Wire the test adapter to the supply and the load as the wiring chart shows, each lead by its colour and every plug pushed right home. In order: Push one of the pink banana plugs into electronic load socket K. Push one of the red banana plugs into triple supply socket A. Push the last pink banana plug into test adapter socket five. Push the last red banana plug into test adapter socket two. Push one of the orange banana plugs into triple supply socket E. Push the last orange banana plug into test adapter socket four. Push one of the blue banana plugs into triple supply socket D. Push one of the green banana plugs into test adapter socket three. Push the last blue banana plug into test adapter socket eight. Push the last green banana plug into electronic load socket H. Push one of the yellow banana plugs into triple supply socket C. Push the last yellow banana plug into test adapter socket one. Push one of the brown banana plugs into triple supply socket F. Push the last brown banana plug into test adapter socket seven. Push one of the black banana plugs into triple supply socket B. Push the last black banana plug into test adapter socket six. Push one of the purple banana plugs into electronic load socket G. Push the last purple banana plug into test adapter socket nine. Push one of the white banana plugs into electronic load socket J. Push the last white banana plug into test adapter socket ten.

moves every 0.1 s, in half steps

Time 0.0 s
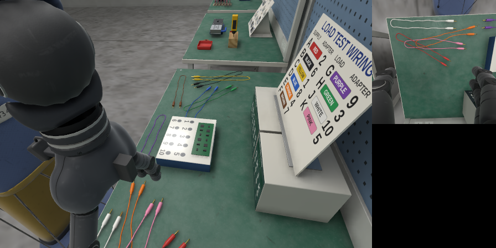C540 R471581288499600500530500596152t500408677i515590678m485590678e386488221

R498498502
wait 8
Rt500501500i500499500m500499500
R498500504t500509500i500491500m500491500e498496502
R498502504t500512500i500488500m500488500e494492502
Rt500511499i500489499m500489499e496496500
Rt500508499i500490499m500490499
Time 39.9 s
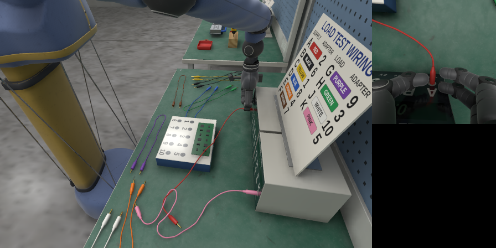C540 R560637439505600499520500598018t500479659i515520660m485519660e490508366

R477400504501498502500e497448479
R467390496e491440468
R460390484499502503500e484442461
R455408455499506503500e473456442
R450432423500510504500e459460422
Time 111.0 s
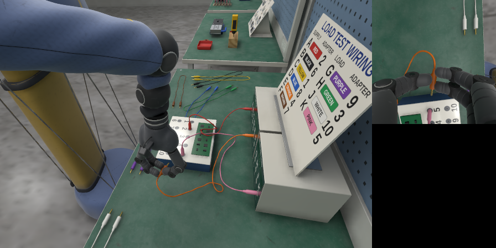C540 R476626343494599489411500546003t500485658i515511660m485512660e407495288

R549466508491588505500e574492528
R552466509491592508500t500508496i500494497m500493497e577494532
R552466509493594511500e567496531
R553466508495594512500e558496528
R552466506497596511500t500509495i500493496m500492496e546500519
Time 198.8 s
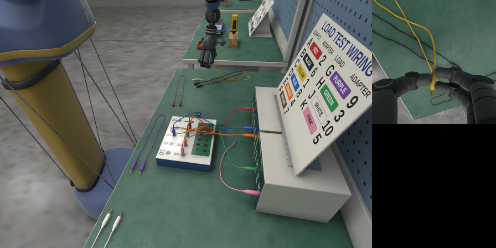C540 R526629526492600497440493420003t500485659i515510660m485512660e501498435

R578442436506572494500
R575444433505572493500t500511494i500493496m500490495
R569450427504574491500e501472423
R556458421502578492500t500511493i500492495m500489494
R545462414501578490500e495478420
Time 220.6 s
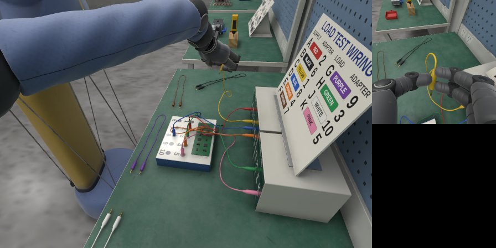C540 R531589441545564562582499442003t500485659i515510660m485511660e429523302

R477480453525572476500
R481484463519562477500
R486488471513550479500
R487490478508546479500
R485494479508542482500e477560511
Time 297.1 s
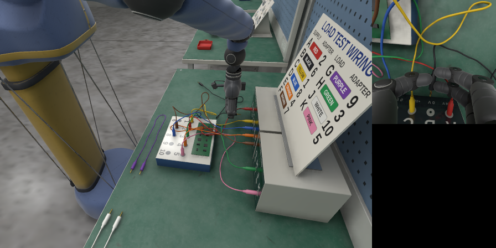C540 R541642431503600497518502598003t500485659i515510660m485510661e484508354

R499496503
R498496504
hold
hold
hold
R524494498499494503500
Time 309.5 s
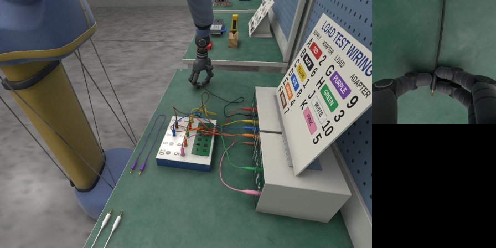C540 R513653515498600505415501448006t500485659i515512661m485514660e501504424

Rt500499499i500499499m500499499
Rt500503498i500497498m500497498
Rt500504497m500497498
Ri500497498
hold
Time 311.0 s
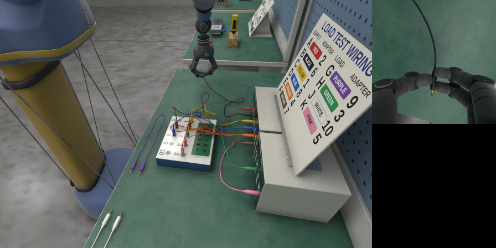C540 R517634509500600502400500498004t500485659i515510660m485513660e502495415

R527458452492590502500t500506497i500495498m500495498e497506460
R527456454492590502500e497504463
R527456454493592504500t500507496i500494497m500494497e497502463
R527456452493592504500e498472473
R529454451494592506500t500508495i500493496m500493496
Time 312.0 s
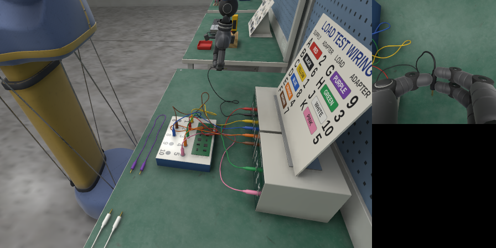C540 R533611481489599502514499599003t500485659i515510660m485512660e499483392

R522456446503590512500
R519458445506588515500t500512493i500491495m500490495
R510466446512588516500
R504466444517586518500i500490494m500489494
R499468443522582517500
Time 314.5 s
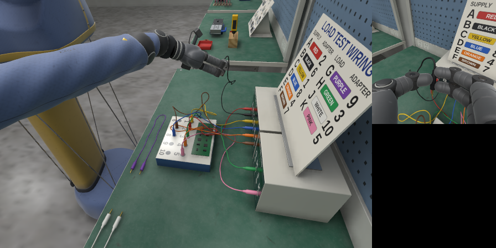C540 R527584429584545530534500406003t500486659i515510661m485512660e412535297

R484500488503528485500
R485498490503526485500
R484498493503524485500
R484498493503524485500e481610551
R483502491501526486500e475634568
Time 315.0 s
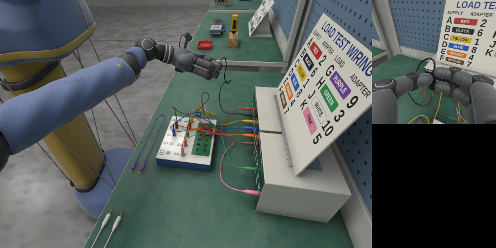C540 R524584426593535512513500401003t500486659i515510661m485512660e408555305

R474510492499524487500e466644580
R467518496499522487500e461636583
R464520498499522487500e463620584
R462520499499520487500e466600580
R462522499497520488500e466590576
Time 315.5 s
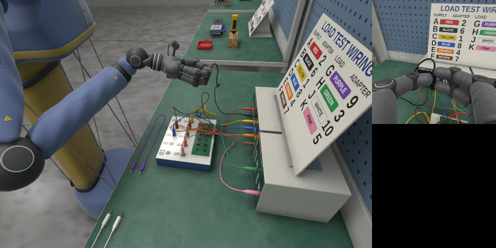C540 R515589423597526497497501400003t500486659i515510660m485512660e398584323

R461522500496520486500t500513492e464580572
R451528503496520486500e454572568
R440536505496520486500e436570565
R434540506496518486500e411570566
R431542508496518486500e391570571
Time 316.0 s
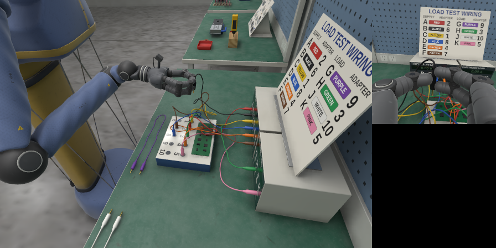C540 R500598422597515481481500402003t500486659i515510660m485512660e382603340

R426546508495518484500e381562574
R423552508495518484500e378552573
R437564507496516486500e377540572
R456578507497512490500e376530573
R474576506497506495500e395520562
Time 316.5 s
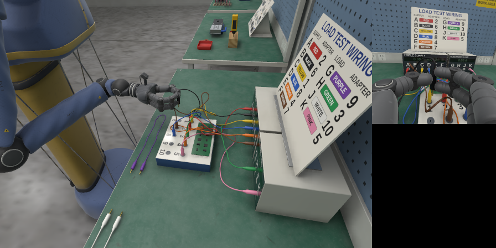C540 R485616423595505468468500405003t500486659i515510660m485512660e349616359

R489562504498502497500e427510542
R498538504e460504523
hold
R499500503
hold
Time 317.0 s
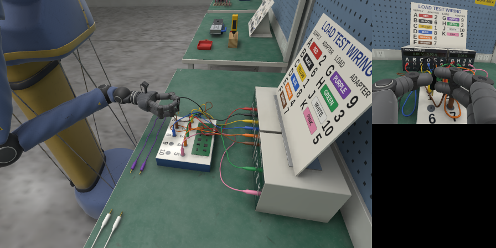C540 R484623423594504467467500405003t500486659i515510660m485512660e339618366

hold
hold
hold
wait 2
R483510507e469500514
R474526511e442500532
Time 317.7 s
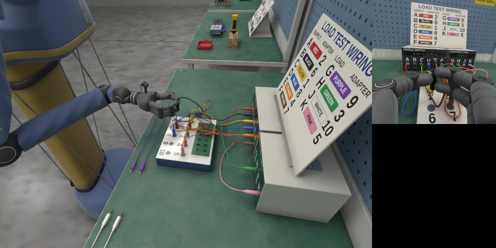C540 R483624423595504468468500405003t500486659i515510660m485512660e337618367

R483532507e444502535
R503532501e463502531
R514524496e486502515
R518514494e503502501
R514510496
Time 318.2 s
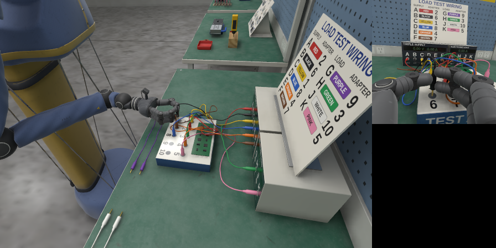C540 R484631423594503467467500405003t500486659i515510660m485512660e329619374

R504510500
R499506503
hold
hold
hold
R498500501
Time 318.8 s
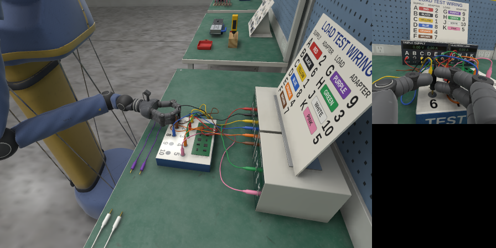C540 R485633423595504468468500405003t500486659i515510660m485512660e329619374

R498504501
R498508501
R499510503
R499512503
R498512501
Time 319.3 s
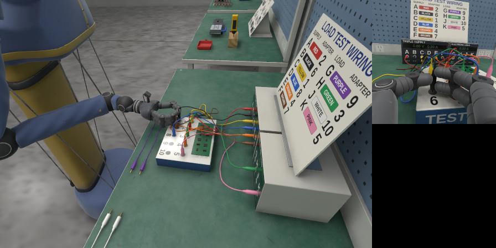C540 R485635423595503468468500405003t500486659i515510661m485512660e329619375

R498512501
R499514503
R499516503
R498518501
R498518501
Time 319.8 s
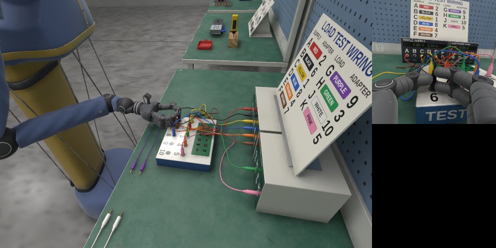C540 R485637423595503468468499405003t500486659i515510660m485512660e329619375

R501498502500500500500
hold
hold
hold
R498500501502500499500
hold
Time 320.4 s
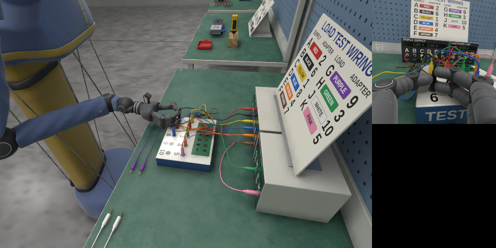C540 R485636423595504468468499405003t500486659i515510660m485512660e329619375

Ri500490494
Rt500508494i500495496m500494496
Rt500500498i500503499m500501499
Rt500495500i500508500m500506500
Rt500494500i500509500m500507500
Rt500494501i500509501m500507501
R498500501t500498500i500506500m500507501
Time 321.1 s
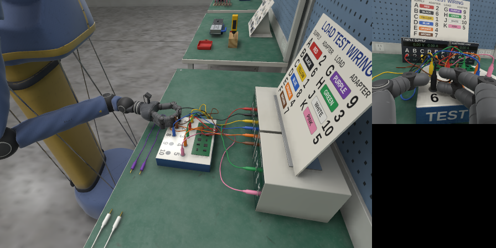C540 R485636423595504468468499405016t500480659i515519660m485517659e329619375

Ri500504500m500506501
hold
Ri500502501m500504501
Ri500501501
hold
Ri500500501
R494500501t500498500i500501500m500505501
R475498508
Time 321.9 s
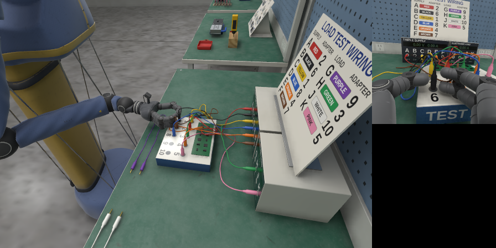C540 R484636423595504468468499405020t500479659i515521660m485521660e329619376

R457492514
R458474515502500499500i500499500
R470450513i500499500m500499500e481492495
R485420506502500499500m500497500e494494490
R496400498503496501500e499490475
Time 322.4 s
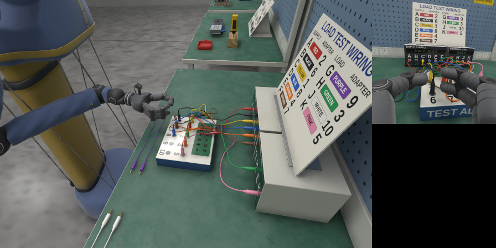C540 R476623426595505468468500405021t500478659i515521660m485522661e323618375

R505404481504486511500e506472427
R510422469505476520500e511452385
R510454469505474520500e504444384
R506482475503476517500e506444395
R504490479502478515500e520438391
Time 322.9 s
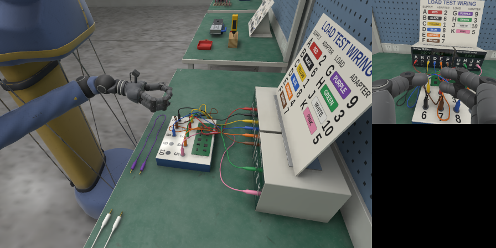C540 R479610419597521488488501401021t500478659i515521660m485521661e324607352

R507492480500480516500e534430380
R507494480500480516500
R507494477500480516500
R506492478500480516500
R507492480500480516500
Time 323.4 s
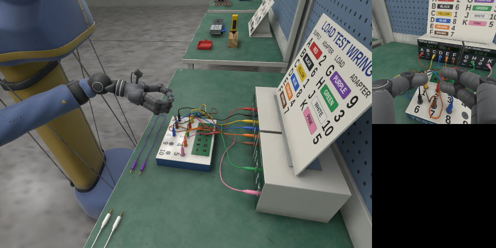C540 R481609413593535505505500400021t500478659i515521660m485521661e335587322

R505494481498480517500
R508494482497480515500
R508492482497480515500
R505494481497480515500
R505494481497480515500
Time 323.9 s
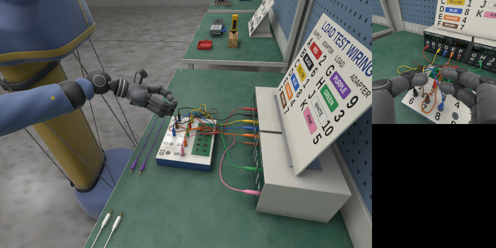C540 R483609408585548519522500402021t500478659i515521660m485521661e352555296

R507494480497478518500
R509492476494474522500
R511492471493470523500
R511492468491470524500
R510492466490468527500
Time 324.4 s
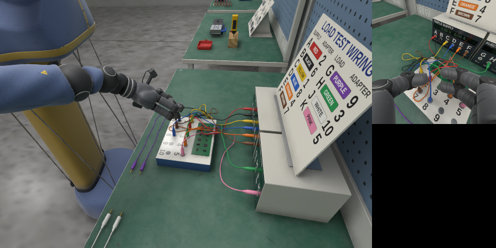C540 R485608400569564534544499410021t500478659i515521660m485521661e365521284

R512492465487466526500
R514490464483464526500
R514492464481464527500
R515490463479464528500
R514492464478464527500
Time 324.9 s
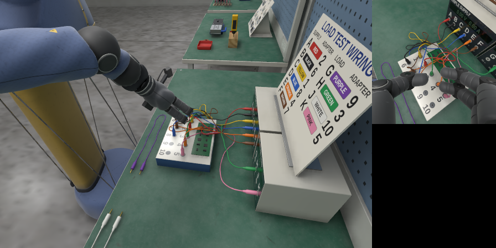C540 R488607389540583539571499429021t500478659i515521660m485521661e374517283

R512492465476464523500
R511494468474462522500
R510494469473464521500
R500500477477472516500
R488504484482480513500
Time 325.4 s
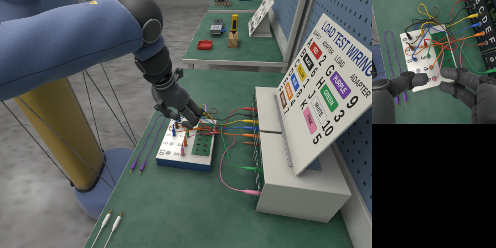C540 R489607379516594529588499452021t500478659i515521660m485521661e391529289

R482506485484482509500
R484506484485482506500e525502506
R485508486486484508500e528490504
R486508485486484508500e531474501
R469516479483484507500e516452491
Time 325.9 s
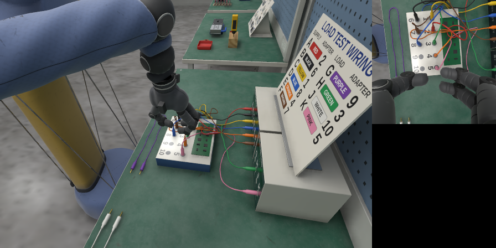C540 R485610373506598518594500467021t500478659i515521660m485521661e398527290

R432536468481484507500e488432479
R404550459482484506500e456434472
R389556461486488504500e439452475
R391554464488492503500e435470480
R400552468489494502500
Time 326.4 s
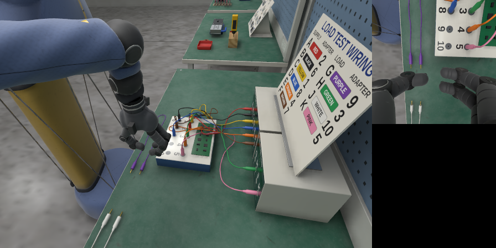C540 R459624362501600504598500478021t500478659i515521660m485521661e388513285

R415544473492494502500
R439530483495496503500
R462518490497498502500
R483506498
R494498501498500501500
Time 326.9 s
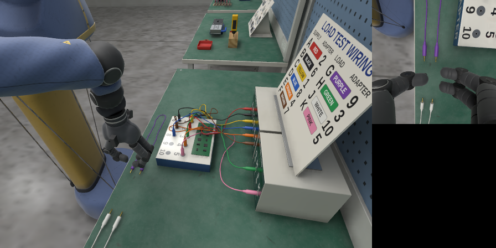C540 R447631358500600500598500480021t500478659i515521660m485521661e380510283

hold
hold
R504514511
R509534523502498503500
R512554532501498506500
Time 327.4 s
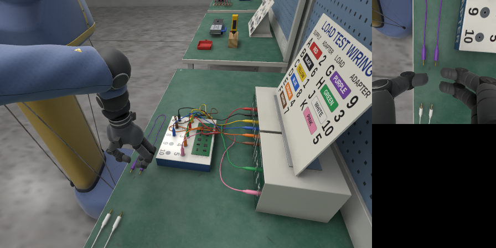C540 R449636361498600501598502481021t500478659i515521660m485521661e383514284

R516566535500498507500
R511566526
R504558514
R497540506
R497524502
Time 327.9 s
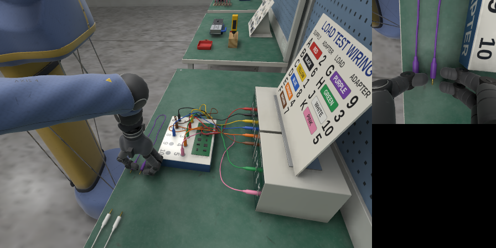C540 R450652366495600501598505482021t500478659i515521660m485521661e391527288

R498508501
hold
R499500503
hold
Rt500499501
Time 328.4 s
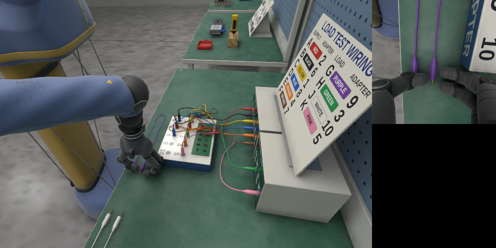C540 R451652366495600501598505482020t500478658i515521660m485521661e391528288

Rt500503501i500495500m500494500
Rt500504501
Ri500495500m500494500
Rt500503501i500495500m500494500
Rt500503501i500495500m500494500
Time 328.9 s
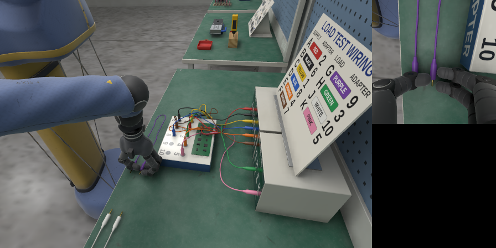C540 R451652366495600501598505482008t500483658i515514660m485513661e391528288

Rt500503500i500495500m500494499
Rt500504500i500495500m500495499
Rt500500499i500499499m500499499
R498500501500500500500t500502498i500498498m500499499
Rt500504497i500497497m500498498
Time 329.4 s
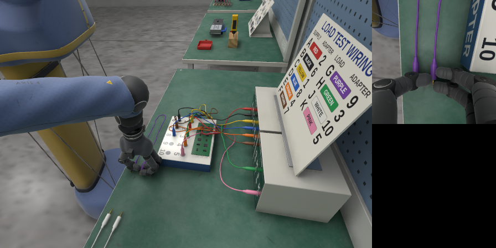C540 R451653366494600501598506482003t500485658i515512660m485509660e391528288

Ri500496498
Rt500505498i500495498m500497498
hold
hold
R494498482
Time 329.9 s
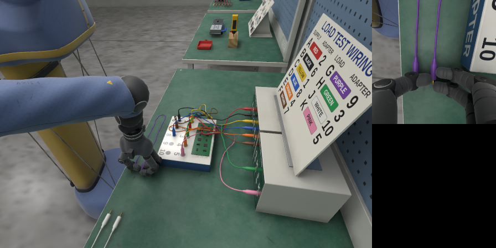C540 R450653365494600501598506482003t500485658i515512660m485509660e391528288

R492498463
R491498457501500497500
R489496462
R492496479
hold
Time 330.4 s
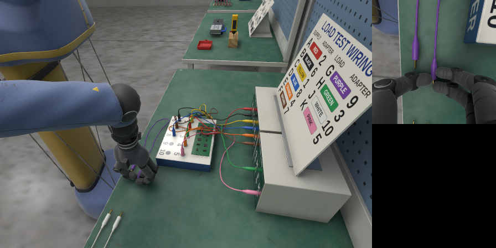C540 R449653356495600501598505482003t500485659i515512660m485509659e385521286

hold
Rt500503498i500496498m500498499
R498496501t500501500i500499500m500499500
Rt500499500i500501500m500501500
Rt500498500i500502500m500502500
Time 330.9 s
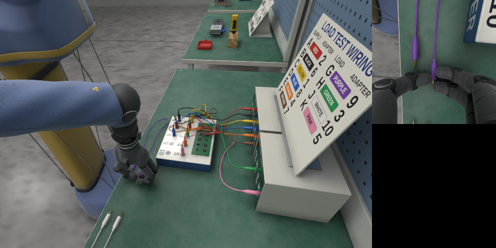C540 R449652356495600501598505482004t500485659i515513660m485509660e384521286

Rt500496500i500504500m500504500
Rt500495500i500505500m500506500
Rt500495500i500506500m500510500
Ri500505500
hold
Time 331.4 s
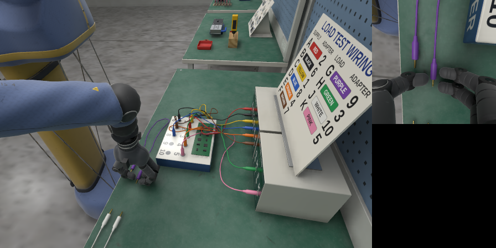C540 R449652356495600501598505482019t500478659i515520660m485519660e384521286

hold
hold
hold
R499500514496500500500
R501500525493498500500
R502500531490498499500e530524512
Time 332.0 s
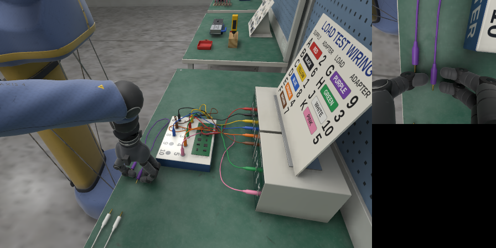C540 R449653359496600498598504483020t500478659i515521660m485520660e387524287

R502500527
R500500516496500500500
hold
hold
hold
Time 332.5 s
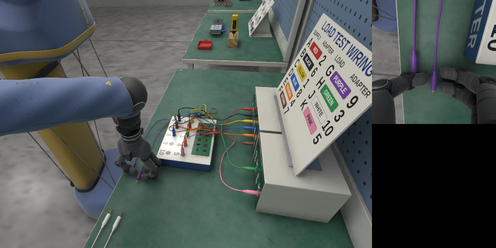C540 R449653362496600495598503483020t500478659i515521660m485520660e391527288

hold
hold
hold
hold
hold
Rt500507500i500495500m500495500
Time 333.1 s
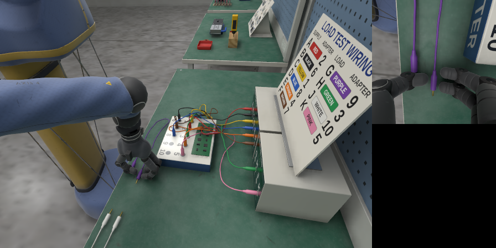C540 R449653362496600495598503483020t500478659i515520660m485520660e391527288

hold
Ri500495500
Rt500503500i500495500m500495500
Rt500503500i500495500
Rt500498500i500495500m500500501
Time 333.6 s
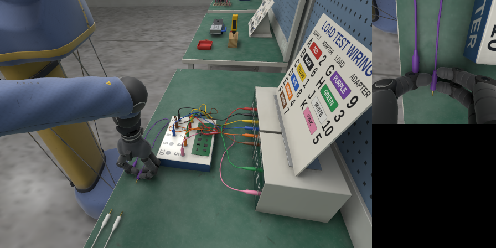C540 R449653362496600495598503483006t500485659i515513660m485514660e391527288

Ri500498500m500501500
Rt500503498i500498499m500497499
Rt500509495i500495496m500493496
Rt500512493i500492495m500490495
Rt500510495
